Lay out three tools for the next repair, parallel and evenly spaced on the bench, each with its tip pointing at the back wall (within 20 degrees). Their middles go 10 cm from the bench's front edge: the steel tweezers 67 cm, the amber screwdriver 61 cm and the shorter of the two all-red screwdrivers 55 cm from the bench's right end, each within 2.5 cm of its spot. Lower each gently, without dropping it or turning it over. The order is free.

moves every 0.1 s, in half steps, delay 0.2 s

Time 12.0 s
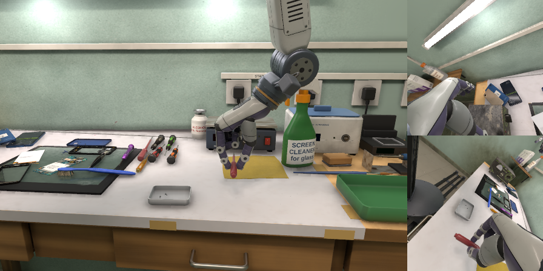C516 R519555390500600500401500515002t515534624i516557625m507545563r490542556l478542551e519434369 L350480442500600500541500409096t515512623i521394624m504394625r487393622l472396602e307463364

R588504473
R580510475
R568518479500500500500
R549528485
R533534489
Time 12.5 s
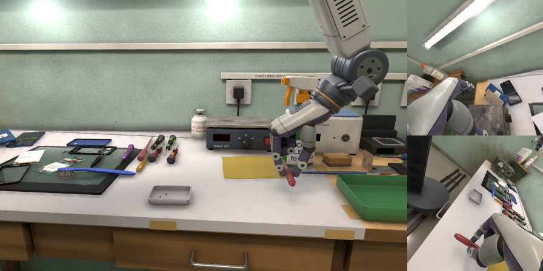C516 R544556382500600500401500517002t515534624i516557625m507545563r490542556l478542551e524443369 L350480442500600500541500409096t515512623i521394624m504394625r487393622l472396602e307463364

R520532494
R510528497
R504522500
R502518499
R502512499
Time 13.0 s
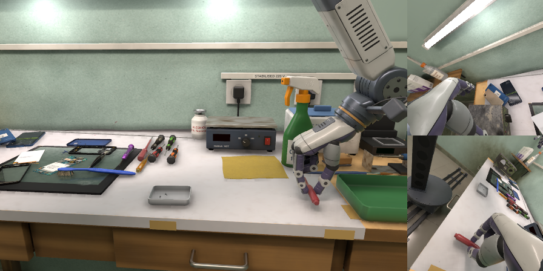C516 R552564379500600500401500517002t515534624i516557625m507545563r490542556l478542551e527455369 L350480442500600500541500409096t515512623i521394624m504394625r487393622l472396602e307463364

R500510500t501509498i501493498r500501500
Rt500503499i500498499
R500502500t500499500i500501500r500499500
Rt500497500i500503500r500499500
Rt500495500i499505500
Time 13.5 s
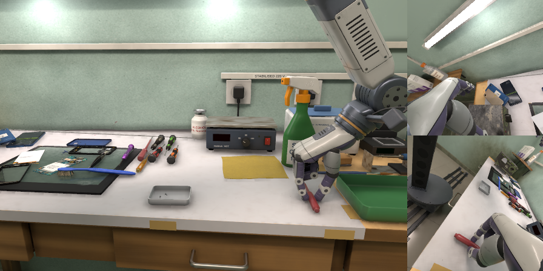C516 R552567379500600500401500517002t515534624i516557626m507545563r490543556l478542551e527458369 L350480442500600500541500409096t515512623i521394624m504394625r487393622l472396602e307463364

Rt500493500i499510500m500498503r500499504l500498504
R500500500t500494500i499511500m500499503l500499503
Rt500495500i499509500m500499507r500499507l501498505
R498490501t500499500i499506500m500501505l500500503
R498476501t500502500i499501500m500500503r500499503l500500503
